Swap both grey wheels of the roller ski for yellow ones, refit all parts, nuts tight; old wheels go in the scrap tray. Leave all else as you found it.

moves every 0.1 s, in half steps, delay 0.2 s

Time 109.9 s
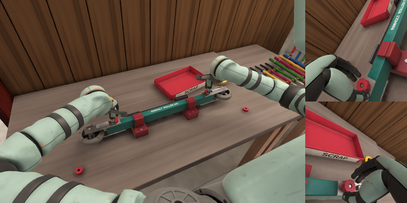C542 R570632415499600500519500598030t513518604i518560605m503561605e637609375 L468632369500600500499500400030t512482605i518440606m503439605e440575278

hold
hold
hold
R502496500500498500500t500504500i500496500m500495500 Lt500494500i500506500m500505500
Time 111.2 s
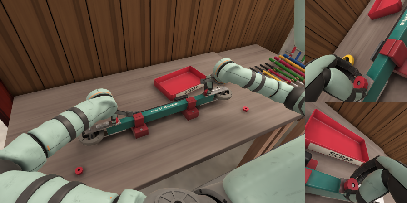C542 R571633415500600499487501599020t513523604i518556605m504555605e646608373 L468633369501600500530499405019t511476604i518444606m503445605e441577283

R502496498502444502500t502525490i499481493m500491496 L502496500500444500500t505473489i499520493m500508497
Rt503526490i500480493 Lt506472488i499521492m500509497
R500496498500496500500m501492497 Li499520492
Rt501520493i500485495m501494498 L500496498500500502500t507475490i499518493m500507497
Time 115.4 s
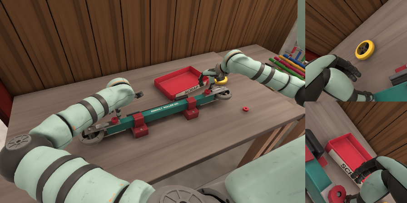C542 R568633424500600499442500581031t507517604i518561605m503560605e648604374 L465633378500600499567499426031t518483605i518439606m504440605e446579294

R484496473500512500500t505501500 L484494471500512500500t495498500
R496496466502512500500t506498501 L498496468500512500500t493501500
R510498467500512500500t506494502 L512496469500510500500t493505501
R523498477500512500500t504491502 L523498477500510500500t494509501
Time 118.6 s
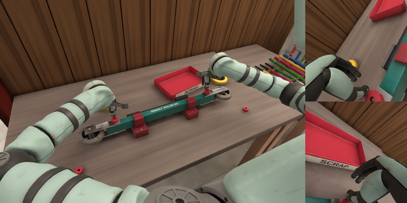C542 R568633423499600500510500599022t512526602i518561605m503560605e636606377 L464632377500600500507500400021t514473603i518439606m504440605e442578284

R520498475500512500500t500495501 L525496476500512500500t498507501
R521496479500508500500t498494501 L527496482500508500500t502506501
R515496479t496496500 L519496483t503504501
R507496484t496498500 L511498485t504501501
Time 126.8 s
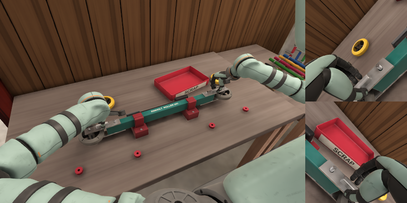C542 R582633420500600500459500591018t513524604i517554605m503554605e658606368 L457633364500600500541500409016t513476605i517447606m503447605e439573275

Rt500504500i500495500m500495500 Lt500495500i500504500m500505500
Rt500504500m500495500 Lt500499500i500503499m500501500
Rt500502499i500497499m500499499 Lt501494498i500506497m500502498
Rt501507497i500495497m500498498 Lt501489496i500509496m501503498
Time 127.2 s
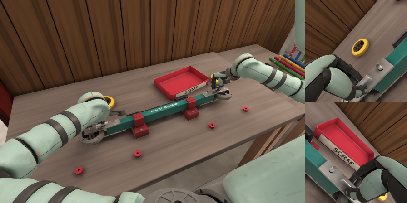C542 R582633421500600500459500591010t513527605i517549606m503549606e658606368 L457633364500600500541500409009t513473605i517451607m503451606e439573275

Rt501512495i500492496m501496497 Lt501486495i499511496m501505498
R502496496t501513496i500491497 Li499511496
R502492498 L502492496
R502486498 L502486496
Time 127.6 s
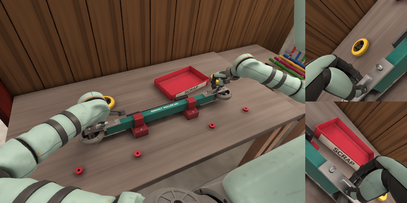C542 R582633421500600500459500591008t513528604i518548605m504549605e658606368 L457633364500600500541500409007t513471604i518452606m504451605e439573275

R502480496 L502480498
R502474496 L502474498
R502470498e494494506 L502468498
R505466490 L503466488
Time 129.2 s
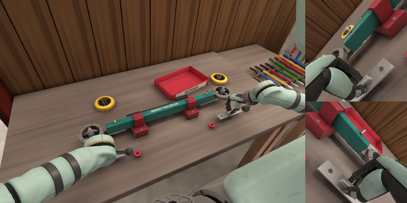C542 R597650397500600499459500591008t513528604i519548606m504549605e676612348 L465650338500600500541500409007t513472604i518452606m504451605e438576258

R502512498t502512496i498491496 L500510498t502487496
R500504498 L500504498
L500500500
hold
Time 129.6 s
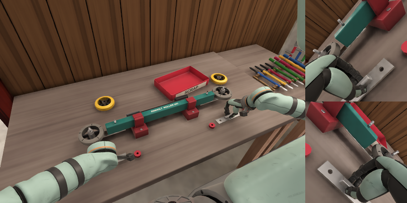C542 R597654397500600500459500591008t513528604i518548605m504548604e675614347 L465655338500600500541500409007t513472604i518452606m504451605e438579259

R502500500
hold
Rt501506499i500496499m500499500 Lt501493498i500505499m500502499
Rt499500500i500499500m500500501 Lt499500500i500501500m500501500
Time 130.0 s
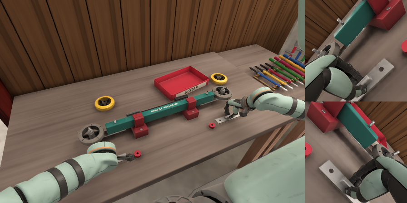C542 R597654397500600500459500591008t513528604i517548605m504548604e675614347 L465655338500600500541500409008t513472604i518452606m504451605e438579259

R500498500t500499500i500501500m500501500 L502496498t500501500i500499500m500499500
R500496500t500499500i500502500m500502500 L502494498t500501500i500498500m500498500
R502492498t500498500i500502500m500503500 L500492498t500502500i500498500m500497500
R502488498t500498500i500503500m500503500 L500488498t500502500i500497500m500497500
R502484498t500493500i500508500m500508500 L502484498t500508500i500491500m500492500
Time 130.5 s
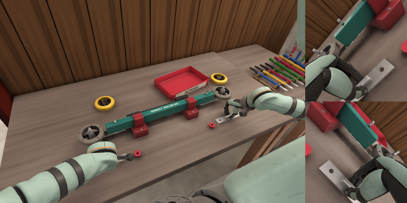C542 R597654397500600500459500591012t513526604i517550605m504550605e675613347 L465654338500600499541500409012t512474605i518450606m504449605e438578259

R500480498t500495500i500508500 L502480498t500506500m500492500
R500470500500498500500 L500470500500502500500
R500456500500492500500i501503500 L498458500500508500500t500501500
R501438508500488500500t500499500 L494440506500512500500
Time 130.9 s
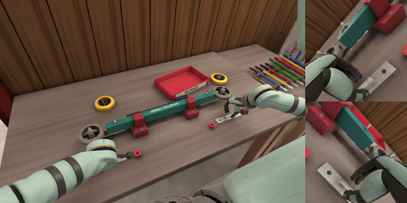C542 R597650397500600500459500591025t512520604i517558605m504558605e676611348 L465650338500600500540500409026t512481605i518442606m504441606e438575258

R499420520500486500500m500501500 L487420515500514500500i500500499
R497414540500486502500 L474414528500514500500
R494424563500486502500 L457424545500514500500
R493442579500486500500e471480542 L444442558500516500500i500499500
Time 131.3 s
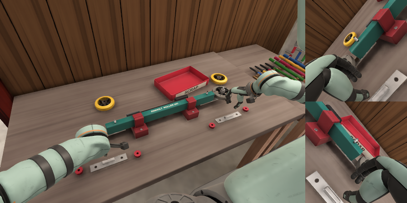C542 R596634402500600500450500586027t512520604i518559605m504559605e677600355 L461634341500600499531500405027t512481605i518442605m504440606e439565256

R492462591500484500500e459498543 L436464566502516500500
R491488585500486500500 L442488562502514500500
R494514563502488500500 L457512545500512502500
R498528534502492500500 L476528526500508502500
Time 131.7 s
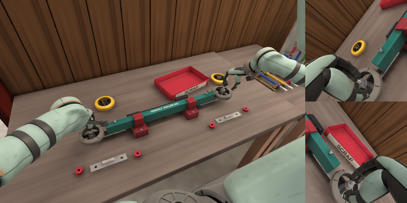C542 R594626421500600498440501580027t512520604i518559605m504559605e669598364 L448627355501600500520500402028t512481605i518441605m504440606e438565262

R501536512502496500500 L492536506
R502536500 L500534498
R502530496 L502530496
R500522496 L502522498
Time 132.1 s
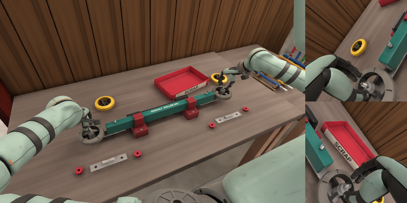C542 R594634426500600499437501577027t512520604i518559605m504559605e666603364 L445634359500600499516499401028t512481605i518441605m504440606e438569265

R500514498 L502514498
R502506498 L500506498
R502500498 L500500498
hold
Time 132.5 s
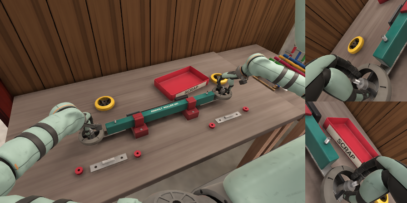C542 R594638426500600499437501578027t512520604i518559605m504559605e666605363 L445638359500600500516500401028t512481605i518441605m504440606e438572266

hold
Rt500505500i500495500m500495500 Lt500494500i500505500m500506500
Rm500490500 Li500510500
Rt500505500i500495500m499495500 Lt500494500i500505500m500506500
Rt500504500i500494500m499495500 Lt500494500i500506500m500506500
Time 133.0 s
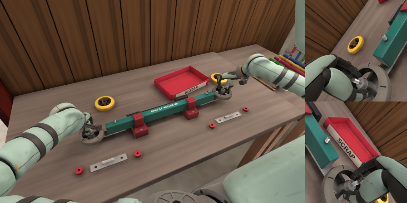C542 R594638426500600499437500578020t512523604i518556605m504555605e666605363 L445638359500600500516500401020t512477605i518445605m504445606e438572266

Rt500504500i500495500m500497500 Lt500498499i500502499m500501499
Rt500501500i500499500m501500500 Lt501495498i499505498m500501499
Rt501505498i499497498m500500499 Lt501492497i499507498m500501499
Rt501508498i499495498m500499499
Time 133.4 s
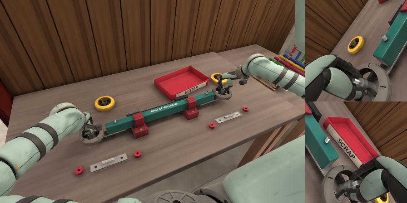C542 R594638426500600499437500578015t512525605i518553606m504551605e666605363 L445638359500600500516500401014t512474605i518447605m504448605e438572266

R500496498t501508498 L502494498
R500490498i500494498m500498499 L502490498e500492504
R502484498i500493498 L502484498
R502476498 L502476498
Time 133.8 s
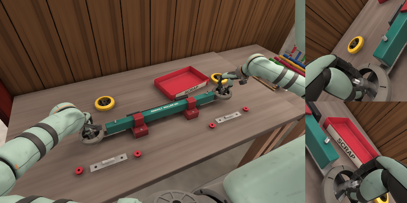C542 R594637426500600499437500578013t512526604i518553605m503551605e666605363 L445637359500600500516500401013t512473604i518447606m504449605e438571266

R500466498m500498500 L500468498
R500458498 L500460498
R514458495 L495458488
R534460492500502500500 L484460469
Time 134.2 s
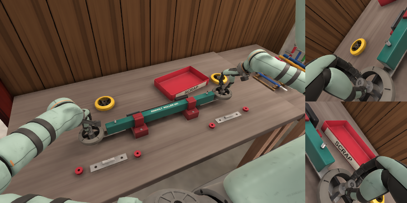C542 R594631426500600499437500578013t512526604i518553605m503550605e667601365 L445631359500600500516500401013t512473604i518447606m504449605e438567265

R559472488500504502500e540480473 L471472446500498500500
R587490482500504500500e555484452 L457490425500496500500
R599508478500504500500 L452506413500496500500
R599522478500504500500 L450520411500496500500
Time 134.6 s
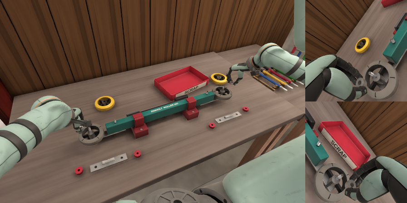C542 R606626424500600500439500579013t512526604i518552605m503550605e676596358 L438626348500600500518500402013t512473604i518447606m504449605e439561254

R595536482500504498500 L453538417500496500500
R585552485500504498500 L455554427500496500500
R567568488500504500500 L462568440498496500500
R547580489500504500500e503550460 L475580457498494500500
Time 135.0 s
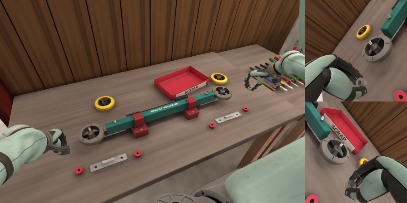C542 R627634419499600500441500581013t512526604i518552605m503550605e687595344 L428634330500600500521500402013t512473604i518447606m504449605e442557243

R530578492500504498500e494550472 L486576473
R516562497500504498500e489538487 L493560486500496500500
R506544498e490528493 L498542494
R502530496500502500500 L500530496
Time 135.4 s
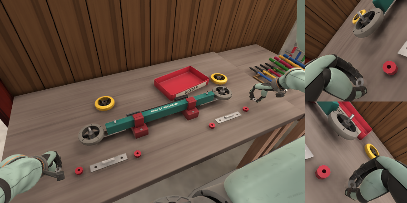C542 R634650418500600500443500582013t512526604i518552605m503550605e687605337 L424651324500600500524500403013t512473604i518447606m504449605e441562244

R502518498 L502520498
R500510498 L500510500
R500506498 L500504500
L502500498
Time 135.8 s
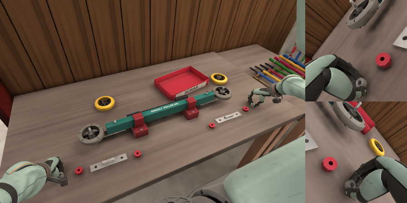C542 R635656418500600500444500583013t512526604i518552605m503550605e685608336 L424656323500600500525500403013t512473604i518447606m504449605e440566245

hold
hold
R500496500t501506498i500496499 Lt501495499i500505498
R500494500t500502500i500499500m500499500 L500498498t500498500i500502500
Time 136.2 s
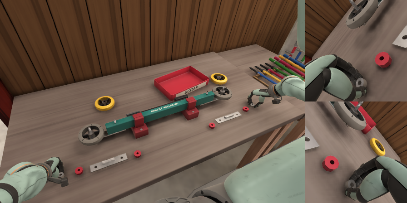C542 R635656418500600500444500583013t512526604i518552605m503550605e685608336 L424656323500600500525500403013t512474604i517447606m504449605e440566245

R500494498t500499500i500501500m500501500 L500496498t500501500i500499500m500499500
R500492498t500499500i500501500m500502500 L502494498t500501500i500498500m500498500
R502490498t500498500i500502500m500502500 L502492498t500502500i500498500m500497500
R502488498t500498500i500502500m500503500 L502488498t500502500i500498500m500497500
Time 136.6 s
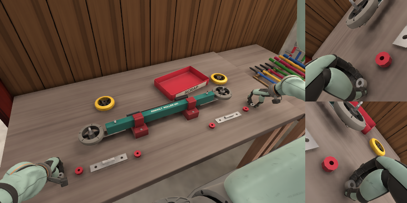C542 R634656418500600500444500583016t512525605i518554606m503551605e685608336 L424656323500600500525500403016t512475604i518446606m504448605e440566245

R500484498t500495500i500505500m500507500 L502482500t500505500i500493500m500494500
R500478498500498500500t500490500i500510500m500512500 L500478500500502500500t501511500i500489499m500489500
R500468498500490500500t500485500i500515500m500516500 L500468500500510500500t501516500i500485499m500485500
R496454500500482500500t501482500i500517500m500518500 L504454502500518500500t501518500i500484499m500482500
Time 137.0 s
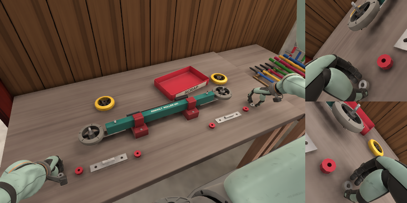C542 R634653418500600500443500583027t512520605i518559606m503558605e686606337 L424653323500600500524500403027t512480604i518439606m504441605e441564244

R482436501500478500500t501484500i500515500m500516500 L513434515500524500500t500516500i500485500m500484500
R466424504500474500500 L520422529502528500500t500510500i500491500
R446426507500472500500 L531428546500528500500
R429438511500470502500e471484556 L542440561500530500500
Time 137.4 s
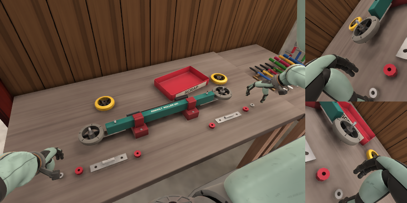C542 R630640418500600500431500572065t513501605i518578606m503578605e687598342 L426640327499600500507500400065t512499605i518421605m504422605e442558243

R415454513500470502500e458502561 L547454571500530498500
R409466512500470500500e448510563 L551466575500530498500e488520557
R413478512500472500500 L549478573502528500500
R422486509500474502500 L544488563502526500500
